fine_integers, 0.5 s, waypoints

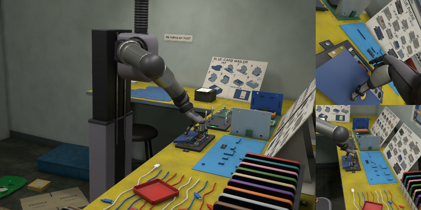R 384 -83 32, 1 -3 -100, 100 -4 1, 63, tips 12 -14 102, 13 86 105, 5 36 62, -8 34 56. Base. Camera 831 -1435 515, -42 88 -24, 90 44 4
38404,-8251,3216,22392,21580,-230,6268,1204,-1403,10172,1267,8638,10466,532,3610,6186,-828,3390,5577,0,0,0

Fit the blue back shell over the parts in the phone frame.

38300,-8384,4376,22536,21735,-19,2951,1244,328,9793,1266,7317,9556,533,3635,6176,-831,3434,5573,-1,-1,0
